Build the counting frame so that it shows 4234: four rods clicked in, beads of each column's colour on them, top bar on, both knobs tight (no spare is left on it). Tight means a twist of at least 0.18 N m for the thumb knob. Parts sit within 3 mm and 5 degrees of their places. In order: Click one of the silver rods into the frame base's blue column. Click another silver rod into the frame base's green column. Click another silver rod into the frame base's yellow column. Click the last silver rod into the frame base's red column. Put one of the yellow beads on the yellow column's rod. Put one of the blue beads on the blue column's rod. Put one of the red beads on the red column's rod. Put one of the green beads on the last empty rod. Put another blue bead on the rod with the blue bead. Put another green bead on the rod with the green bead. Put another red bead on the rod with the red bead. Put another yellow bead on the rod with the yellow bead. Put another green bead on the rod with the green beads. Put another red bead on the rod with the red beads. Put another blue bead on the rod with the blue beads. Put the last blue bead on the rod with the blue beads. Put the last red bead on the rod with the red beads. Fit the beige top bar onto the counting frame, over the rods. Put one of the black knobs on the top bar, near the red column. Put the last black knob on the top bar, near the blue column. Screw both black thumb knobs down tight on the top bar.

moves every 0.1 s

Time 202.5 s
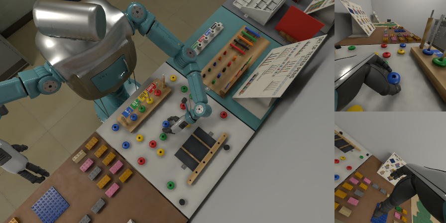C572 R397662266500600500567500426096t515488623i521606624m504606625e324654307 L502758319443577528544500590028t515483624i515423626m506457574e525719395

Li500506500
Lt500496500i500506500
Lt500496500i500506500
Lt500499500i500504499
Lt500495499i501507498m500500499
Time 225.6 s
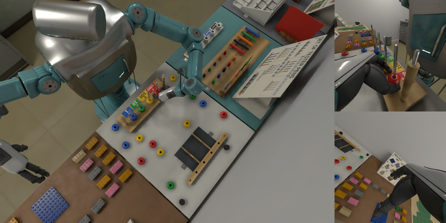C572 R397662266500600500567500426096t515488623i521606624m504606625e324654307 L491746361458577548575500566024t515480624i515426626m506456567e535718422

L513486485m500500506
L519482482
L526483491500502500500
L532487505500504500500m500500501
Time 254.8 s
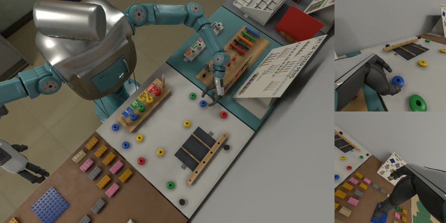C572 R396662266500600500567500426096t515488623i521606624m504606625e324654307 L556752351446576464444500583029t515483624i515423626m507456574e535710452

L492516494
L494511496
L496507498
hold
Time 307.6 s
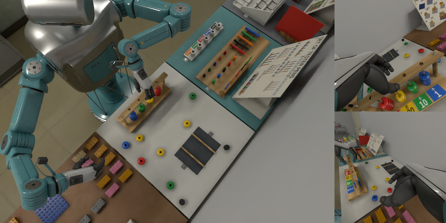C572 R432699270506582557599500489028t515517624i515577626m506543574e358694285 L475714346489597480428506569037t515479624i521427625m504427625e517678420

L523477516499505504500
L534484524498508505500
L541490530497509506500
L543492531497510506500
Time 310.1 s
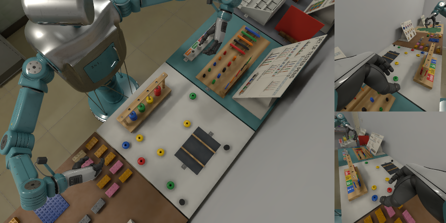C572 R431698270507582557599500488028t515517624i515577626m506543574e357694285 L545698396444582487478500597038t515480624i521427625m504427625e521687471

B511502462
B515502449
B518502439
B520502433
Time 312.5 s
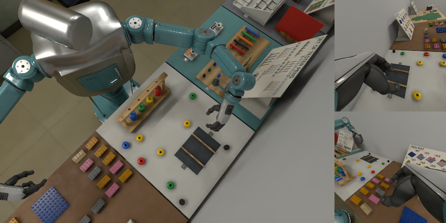C572 R379698254529582549586500449028t515517624i515577626m506543574e318694298 L549712312459591504497495600038t515480624i521427625m504427625e542688397

L531530474501486486500
L531530473501485486500
L531530473502485486500
L531530472502486486500e492502477
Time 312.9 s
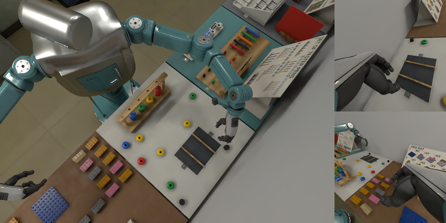C572 R379698254529582549586500449028t515517624i515577626m506543574e318694298 L563725300477597500475494597038t515480624i521427625m504427625e540690389

L531531472501486486500e491502474
L530531472501486486500
L529532474502486486500
L522533480501490489500
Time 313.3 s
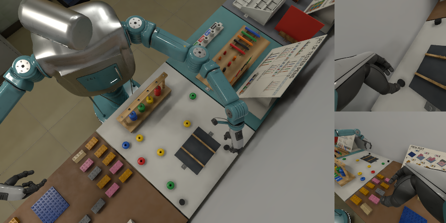C572 R379698254529582549586500449028t515517624i515577626m506543574e318694298 L575737291494600500458497591038t515480624i521427625m504427625e535692376

L514532487500494493500
L507527494
L502518498
L500509499500499499500
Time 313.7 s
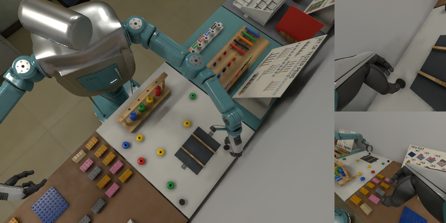C572 R379698254529582549586500449028t515517624i515577626m506543574e318694298 L579748287500600500453500589038t515480624i521427625m504427625e531696370

L501503500
L500501500
hold
hold
L499505501
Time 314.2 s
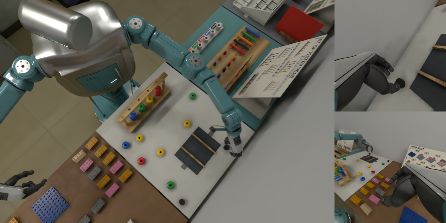C572 R379698254529582549586500449028t515517624i515577626m506543574e318694298 L579749287500600500453500588038t515480624i521427625m504427625e531697370

L498510502
L498515502500500501500
L498518502
L498517501
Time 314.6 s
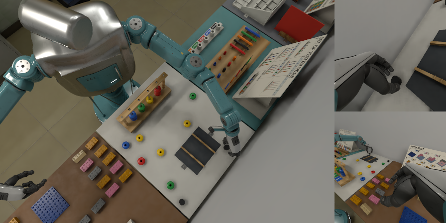C572 R379698254529582549586500449028t515517624i515577626m506543574e318694298 L578754288500600500453500588038t515480624i521427625m504427625e531700371

L500512500
hold
L500502500
hold
hold
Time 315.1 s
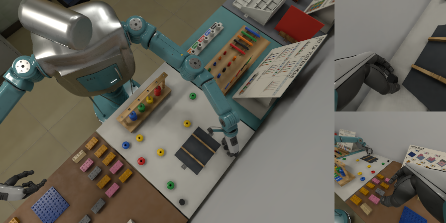C572 R379698254529582549586500449028t515517624i515577626m506543574e318694298 L578758288499600500453500588038t515480624i521427625m504427625e530701370

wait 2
Lt500494500i500505500m500505500
hold
Lt500494500i500505500m500505500
Lt500495500i500505500m500505500
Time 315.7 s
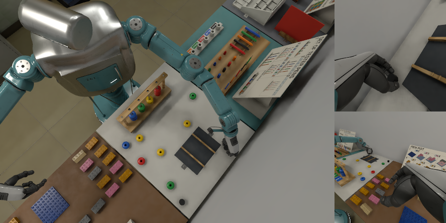C572 R379698254529582549586500449028t515517624i515577626m506543574e318694298 L578758288499600500453500588029t515475624i521431625m504431625e530701370

Lt500496500i500505500m500505500
Lt500496500i500505500m500505500
Lt500501500i500505500m501500500
Lt500499500i500501500m500502500
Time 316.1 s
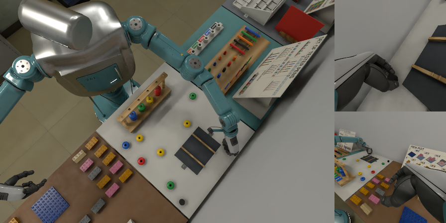C572 R379698254529582549586500449028t515517624i515577626m506543574e318694298 L578758288500600500453500588022t515472625i521436626m504435626e530701370

Lt501492498i500503499m500503499
Lt501486496i499505498m500505498
Li499506498
Li499507498m501506498
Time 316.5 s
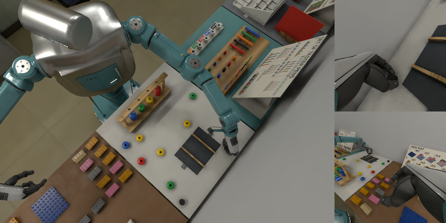C572 R379698254529582549586500449028t515517624i515577626m506543574e318694298 L578758288500600500453500588020t515471624i521437625m504435626e530701370

L499496500i500507498
L499490500
L499481501m500506498
L497473503
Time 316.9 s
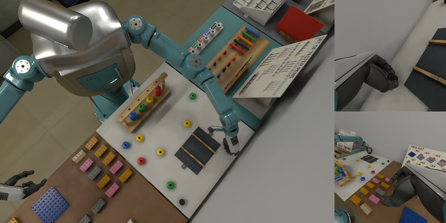C572 R379698254529582549586500449028t515517624i515577626m506543574e318694298 L577754288500600500453500588020t515471624i521437625m504435626e532700372

L492466507e514483521
L485461513e517481531
L480459518t500488497e517481533
L478458520t501486497i499508498
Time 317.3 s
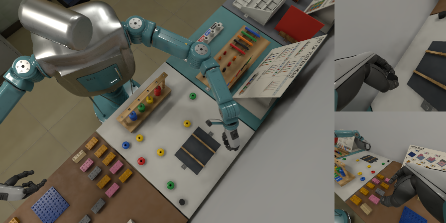C572 R379698254529582549586500449028t515517624i515577626m506543574e318694298 L572738293500600500453500588020t515471624i521437625m504435626e538692383

L478458520t501485496i499509497m500507497
L479458519t501484496i499510497
L481462517
L483468514
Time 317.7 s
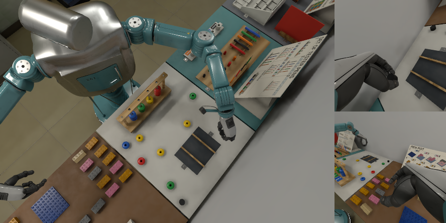C572 R379698254529582549586500449028t515517624i515577626m506543574e318694298 L563721301500600500453500588019t515471624i521438625m503436625e542686394

L487476510
L491483507
L495490505t500489497i500506498m501505498
hold
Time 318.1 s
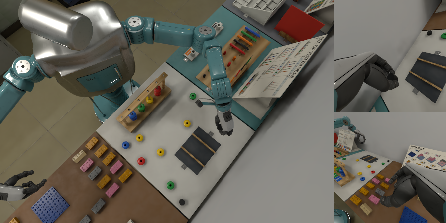C572 R379698254529582549586500449028t515517624i515577626m506543574e318694298 L559713305500600500453500588019t515471625i521438625m504436625e542684396

L500499500
hold
hold
B499500504
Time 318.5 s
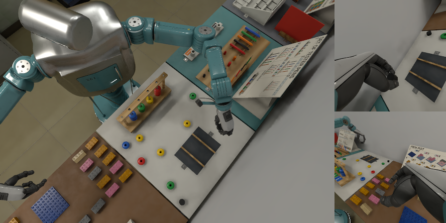C572 R379698254529582549586500449028t515517624i515577626m506543574e318694298 L559713305500600500453500588020t515471625i521438625m504435626e542684396

B495499516
B489498531
B485498546
B481497558
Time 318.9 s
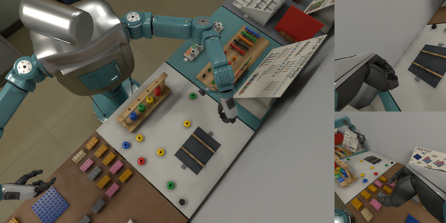C572 R390699256525582552590500457028t515517624i515577626m506543574e326694294 L565713322500600500445500584020t515471625i521438625m504435626e540684412

B479496565
B478496567
B479496566
B481497560
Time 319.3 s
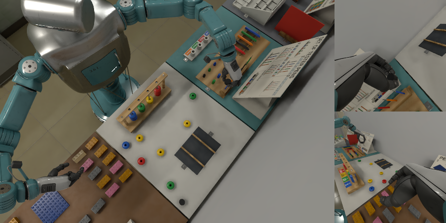C572 R416698264514582555597500476028t515517624i515577626m506543574e345694288 L573713364500600500430500571020t515471625i521438625m504435626e531684447

B484497550
B488498536
L499500499 B494499520
hold
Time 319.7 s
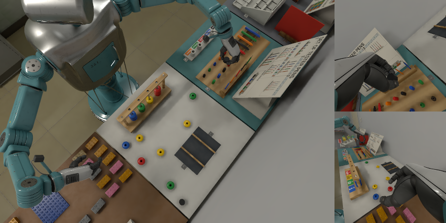C572 R429698271507582557599500488028t515517624i515577626m506543574e356694287 L574713389500600499422500562020t515471625i521438625m504435626e522684466

hold
hold
hold
hold
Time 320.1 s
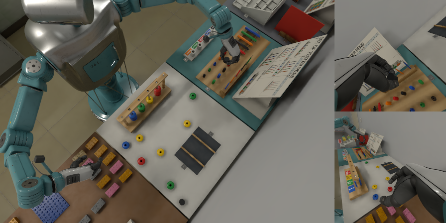C572 R429698271507582557599500488028t515517624i515577626m506543574e356694287 L574713388500600500422500562020t515471625i521438625m504435626e523684466

hold
hold
hold
L493499498500499500500
L484499496500498500500
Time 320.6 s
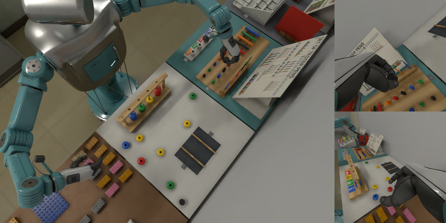C572 R429698271507582557599500488028t515517624i515577626m506543574e356694287 L573713388500600500422500562020t515471625i521438625m504435626e522684466

L473497494500497500500
L464496492500496500500
L455495489500495500500t501488496m500506498
L449495488500495500500t501486496i500507498
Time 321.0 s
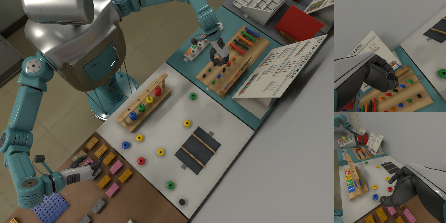C572 R429698271507582557599500488028t515517624i515577626m506543574e356694287 L559711385500600500418500557020t515471624i521438625m504435626e522684468

L446495487500495501500t501484496i499508498m500507498
L445495487500494501500t501484495i499509497e502491486
L445495486501494501500
L445495486501494500500
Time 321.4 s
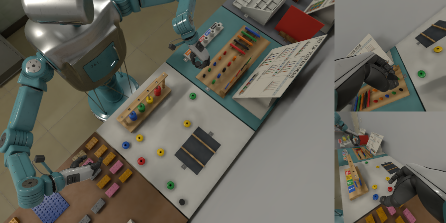C572 R429698271507582557599500488028t515517624i515577626m506543574e356694287 L535709379500600500414500550019t515470624i521438625m504435626e523681463

L445494486500494500500
L445494487500494501500e500484465
L445495487500494501500e496474463
L447496487501495501500e492467463
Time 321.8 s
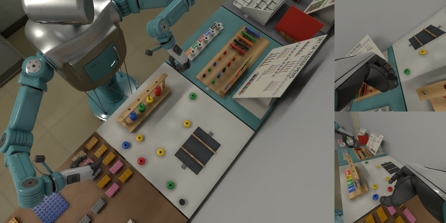C572 R429699271507582557599500488028t515517624i515577626m506543574e356694287 L515707375500600499410500543019t515470624i521438625m504435626e523674448

L456503490501496501500e490468469
L468512493500496500500e489474477
L483516496e493484488
L494515498500499501500e497496494
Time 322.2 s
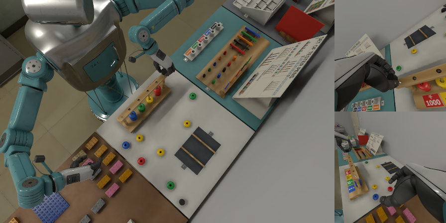C572 R429699271507582557599500488028t515517624i515577626m506543574e356695287 L498710371501600500407501538019t515470624i521438625m504435626e519663438

L499508499t500487497i500508498
Lt500489497i500506498m500506497
hold
Lm501505498
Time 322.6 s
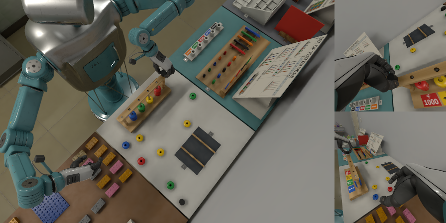C572 R429698271507582557599500488028t515517624i515577626m506543574e356694287 L498713370500600500407500537019t515471624i521438625m503436625e519663438

L500500500
L500502501
L499504501
L499504501
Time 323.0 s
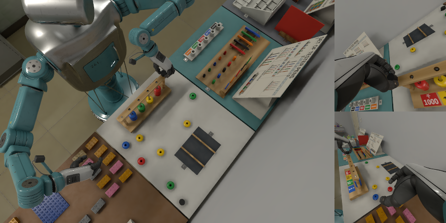C572 R429698271507582557599500488028t515517624i515577626m506543574e356694287 L497714371500600500407500537020t515471624i521438625m504435626e519664438

L499503500
L500503500
L500503500
L500503500
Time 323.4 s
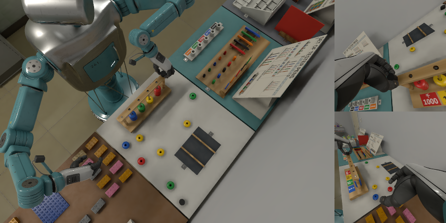C572 R429698271507582557599500488028t515517624i515577626m506543574e356694287 L497715371500600500407500537020t515471624i521438625m504435626e519665438

L500503500
hold
hold
hold
L500501500
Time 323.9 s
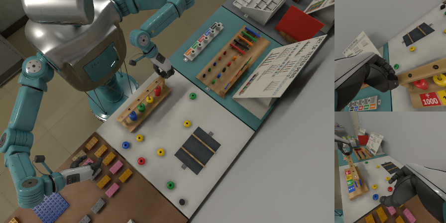C572 R429698271507582557599500488028t515517624i515577626m506543574e356694287 L497716371500600500407500537020t515471624i521438625m504435626e519665438

L500502500500502500500
L500502500500512500500
L500501500500523500500
L499501501500538500500e506511539
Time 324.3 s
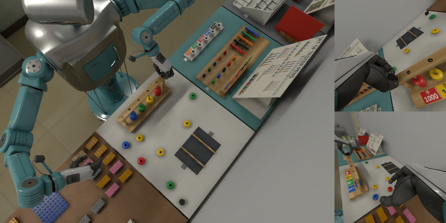C572 R429698271507582557599500488028t515517624i515577626m506543574e356694287 L497717371500600500419500558020t515471624i521438625m504436625e521667442

L499501501500549500500t501487496m500506498
L499501502500553500500t501485496i499507498
L500501502500553501500t501484495i499508497m500507497
L500500502500553501500
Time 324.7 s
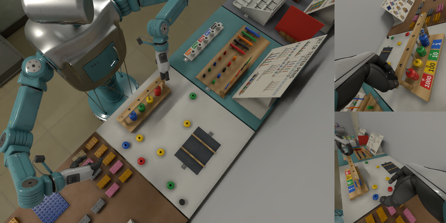C572 R429699271507582557599500488028t515517624i515577626m506543574e356694287 L497717371500600501481499598019t516471624i521437625m504436625e522674460

L500500502499552501500i500509498
L501500502499551501500
L501500501500550501500
L501501501500551500500
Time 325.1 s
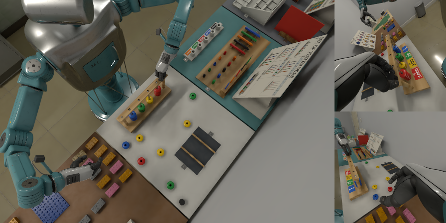C572 R429698271507582557599500488028t515517624i515577626m506543574e356694287 L497717372500600500552500585019t517470624i522437625m504436625e523681462

L502501501500554500500
L502500501500557500500t498485496
L502500501501559500500
L502500500501556500500e496499449
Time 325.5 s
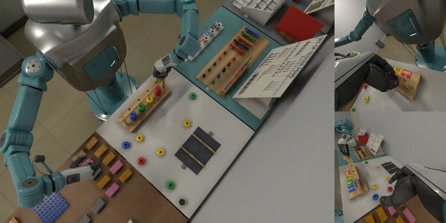C572 R429698271507582557599500488028t515517624i515577626m506543574e356694287 L498717373500600499598500519019t516470624i522437626m504436625e524685445

L502500500501546500500
L501500500501533500500
L500500500501518500500
hold
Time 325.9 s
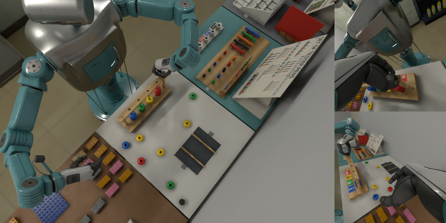C572 R429698271507582557599500488028t515517624i515577626m506543574e356694287 L498717373499600500598501479019t516470624i522438626m504436625e522685432

hold
Lt499488497i499507498m500506499
L500499499t500495499i500503499m500503499
Lt501500500i500499500m500499500
Lt500501500
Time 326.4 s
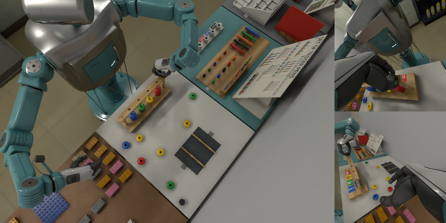C572 R429698271507582557599500488028t515517624i515577626m506543574e356694287 L498717373499600500598501479022t516472625i522436626m503435626e522684431

L500499500t500501500i500498500m500498500
L500498500t499502500i500498500m500498500
L500493500t499504500i500496500m500496500
L500486500t499508500i500492500m500493500
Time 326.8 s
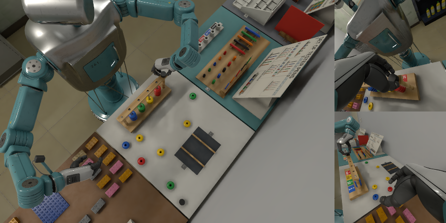C572 R429698271507582557599500488028t515517624i515577626m506543574e356694287 L498714372500600500598500479028t516475625i522433626m503431626e522684431

L503476502501497500500t499506500e499486501
L506471503501494501500i499495500e499483503
L511479505503489503500
L515490507504484504500
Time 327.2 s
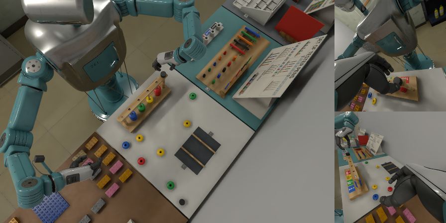C572 R429698271507582557599500488028t515517624i515577626m506543574e356694287 L500705374498600502599503488038t515480625i521427626m503426626e521679432

L518497508505482505500
L518498508505482505500
L516498508505482505500
L516498508505481505500
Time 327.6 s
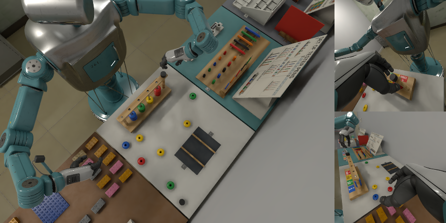C572 R429699271507582557599500488028t515517624i515577626m506543574e356694287 L507704377489599508598510515038t515480625i521427626m503426626e523680439

L516498508504481505500
L516498508504482504500e502498516
L515498508505482504500e501497517
L515498508505482505500
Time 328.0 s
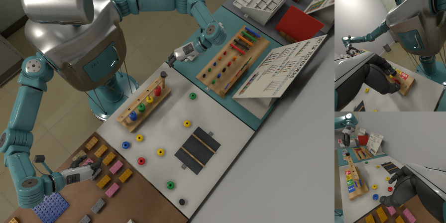C572 R429698271507582557599500488028t515517624i515577626m506543574e356694287 L514703381479597510588515545038t515480625i521427626m503426626e524680446

L515498507505482505500
L515498507505482505500
L515498507504482505500
L515499508504482504500
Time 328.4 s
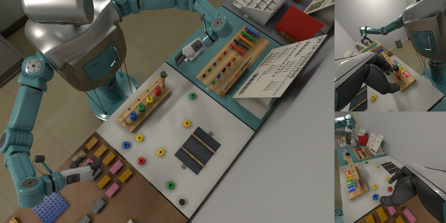C572 R429698271507582557599500488028t515517624i515577626m506543574e356694287 L520702384468594510572517568038t515480625i521427626m503426626e524681452

L515499508505482504500
L514498508505482505500
L514498508505481505500
L515498508505481505500e497497518
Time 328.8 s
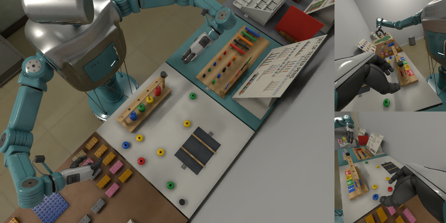C572 R429698271507582557599500488028t515517624i515577626m506543574e356694287 L526701388460591507549515586038t515480625i521427626m503426626e523681459

L515498508504482504500
L515498508504482504500
L515498508505482505500
L516498509505482505500
